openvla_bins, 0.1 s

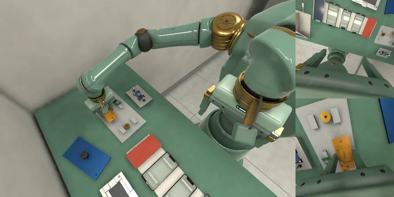R -195 61 706, 5 57 82, -72 59 -37, 45. L 181 64 348, 5 57 82, -69 -57 44, 110. Base. Camera 657, -5 -57 -82

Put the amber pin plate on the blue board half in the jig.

129 123 124 128 133 135 85 128 128 128 128 128 128 255 128 128 128
